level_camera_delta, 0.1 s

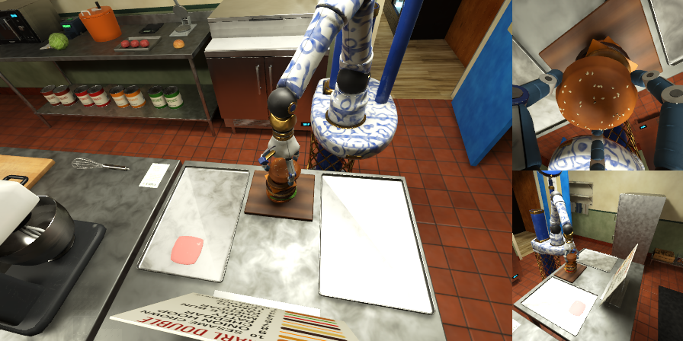R 30 605 520, 0 100 -1, -30 1 95, 93, tips 0 -56 146, 46 27 147, -47 27 146. Base. Camera 755, -8 75 65, 99 10 0

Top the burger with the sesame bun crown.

R487518501501503501497t500501500i499500500m501499500
